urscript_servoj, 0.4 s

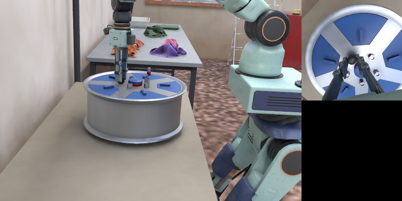R joints -7 51 -50 96 45 56 -36, 495 -243 216, -1 0 -100, -41 -91 0, 28. Torso joints 385. Base. Camera 377 1059 567, 0 -94 -33, -100 -1 5
servoj([-0.1179, 0.8856, -0.8748, 1.6683, 0.7884, 0.9842, -0.6221])
rq_move(204)
set_torso([0.385])
set_base([0.000, 0.000, 0.0000])

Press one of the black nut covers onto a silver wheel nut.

servoj([-0.0981, 0.9169, -0.8453, 1.6634, 0.8091, 0.9554, -0.6326])
rq_move(255)
